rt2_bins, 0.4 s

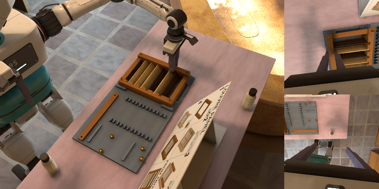R 349 -130 332, 0 0 -100, 0 -100 0, 128. L 470 530 66, 0 1 -100, 17 -99 -1, 23. Base. Camera 957 -227 1023, -41 45 -79, 77 64 -3

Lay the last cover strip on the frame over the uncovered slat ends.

0 128 128 128 128 128 128 0 128 128 133 128 128 128 182 128 128 128
